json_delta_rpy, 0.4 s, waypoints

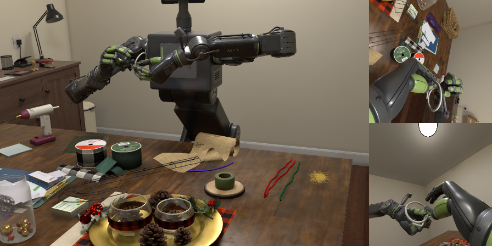R 464 -22 353, 13 99 0, 50 -7 86, 13, tips 15 33 124, 24 60 125, 6 61 125, -10 40 66, -21 39 59. L 471 7 322, -14 -99 0, -72 11 68, 0, tips 15 -38 125, 24 -49 125, 6 -51 126, -10 -43 56, -22 -42 51. Camera 1802 731 580, -88 -37 -29, -38 93 -3

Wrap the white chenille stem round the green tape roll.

{"right": {"position": {"x": 0.4, "y": -2.2, "z": 0.2}, "grip": 0.14, "thumb": {"thumb_x": -0.2, "thumb_y": -0.8, "thumb_z": 0.6}, "index": {"index_x": 0.9, "index_y": -0.5, "index_z": 0.7}, "middle": {"middle_x": 0.3, "middle_y": -0.4, "middle_z": 0.3}, "ring": {"ring_x": -0.1, "ring_y": 0.6, "ring_z": -0.2}, "little": {"little_x": 0.5, "little_y": 0.1, "little_z": -0.2}}, "left": {"position": {"x": -0.2, "y": 0.0, "z": -0.1}, "thumb": {"thumb_x": 0.7, "thumb_y": -11.8, "thumb_z": -3.7}, "index": {"index_x": -1.6, "index_y": 5.2, "index_z": -1.7}, "middle": {"middle_x": -0.1, "middle_y": 6.3, "middle_z": -2.9}, "ring": {"ring_x": -0.2, "ring_y": 0.4, "ring_z": 0.2}, "little": {"little_x": 0.5, "little_y": 0.2, "little_z": 0.2}}}
